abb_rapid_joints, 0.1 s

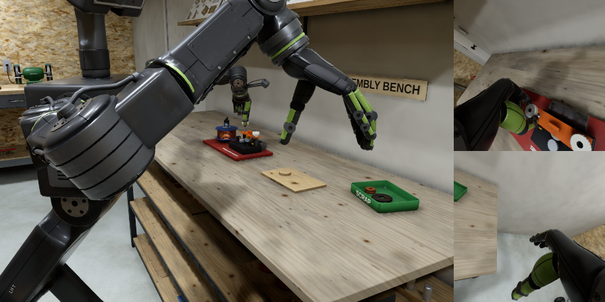R joints 100 52 -64 103 -105 98 -134, 500 -247 293, 0 0 -100, 100 0 0, 96, tips 15 -12 123, 21 106 124, 4 106 125, -13 107 122, -28 104 102. L joints 50 105 -56 91 62 -78 82, 302 711 120, 0 1 -100, -5 -100 -1, 12, tips 15 -27 124, 15 -64 125, 7 -45 62, -10 -42 56, -22 -42 51. Torso joints 388. Base. Camera 428 -825 435, -13 95 -27, 99 13 -1
T_ROB_R: MoveAbsJ [99.9,52.2,-63.5,103.0,-104.8,97.8,-134.0], vmax, fine, tool0;
T_ROB_R: g_MoveTo 96.0;
T_ROB_R: Set_thumb [15.0,-12.1,123.1];
T_ROB_R: Set_index [21.1,105.7,124.2];
T_ROB_R: Set_middle [4.0,106.3,125.3];
T_ROB_R: Set_ring [-12.5,106.7,121.6];
T_ROB_R: Set_little [-28.1,104.4,102.2];
T_ROB_L: MoveAbsJ [50.0,104.8,-55.7,91.4,62.0,-77.7,82.3], vmax, fine, tool0;
T_ROB_L: g_MoveTo 12.3;
T_ROB_L: Set_thumb [15.3,-27.2,124.2];
T_ROB_L: Set_index [15.0,-64.3,125.4];
T_ROB_L: Set_middle [6.8,-44.6,62.4];
T_ROB_L: Set_ring [-10.1,-42.0,56.2];
T_ROB_L: Set_little [-21.9,-41.7,50.9];
Set_torso [388.4];
Set_base [0.0,0.0,0.0];

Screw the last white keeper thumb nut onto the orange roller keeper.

T_ROB_R: Set_thumb [14.9,-12.0,123.1];
T_ROB_L: MoveAbsJ [49.5,105.0,-57.2,92.1,62.2,-77.5,84.6], vmax, fine, tool0;
T_ROB_L: g_MoveTo 0.0;
T_ROB_L: Set_thumb [16.1,-38.6,122.0];
T_ROB_L: Set_index [16.5,-53.2,122.3];
T_ROB_L: Set_middle [6.8,-44.7,62.3];
T_ROB_L: Set_ring [-10.4,-41.4,56.7];
T_ROB_L: Set_little [-21.2,-41.0,50.9];
Set_base [-0.1,-0.1,0.0];
